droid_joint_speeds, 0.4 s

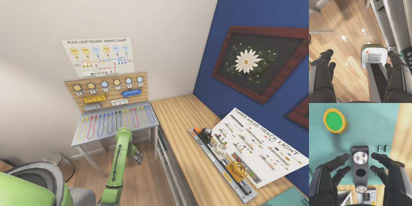R joints 77 -9 62 56 126 140 -71, 175 -619 96, 0 0 -100, -50 86 0, 52, tips 18 -34 146, 18 34 147, -18 33 147, -18 -34 147. L joints 8 -26 49 94 67 -156 149, 390 243 78, 0 0 -100, 0 -100 0, 126, tips 18 74 147, 18 -74 147, -18 -74 147, -18 74 147. Torso joints 775. Base. Camera 116 17 794, 77 17 -62, 22 -98 0

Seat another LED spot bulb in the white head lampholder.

[-0.01, 0.00, -0.02, 0.01, 0.02, -0.02, 0.02, 0.59, 0.000, 0.000, 0.000, 0.000, 0.000, 0.000, 0.000, 0.000, 0.000, 0.000, 0.000, 0.000, 0.00, 0.00, 0.00, 0.00, 0.00, 0.00, 0.00, 0.00, 0.000, 0.000, 0.000, 0.000, 0.000, 0.000, 0.000, 0.000, 0.000, 0.000, 0.000, 0.000, 0.000, 0.000, 0.000, 0.000]
